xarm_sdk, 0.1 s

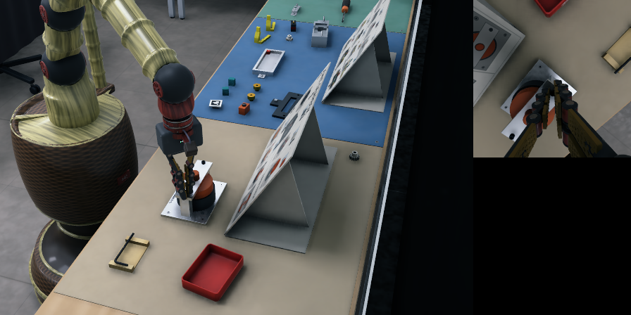R 643 -245 93, 0 1 -100, -57 -82 0, 7. Base. Camera 1272 -1043 933, -42 68 -60, 86 51 -2
arm.set_servo_cartesian([643.4, -244.8, 92.7, -179.7, 0.3, -34.6])
arm.set_gripper_position(46)
base.move(0.0, 0.0, 0.0)

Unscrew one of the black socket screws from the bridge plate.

arm.set_servo_cartesian([643.1, -245.7, 93.0, -179.8, 0.3, -34.9])
arm.set_gripper_position(92)
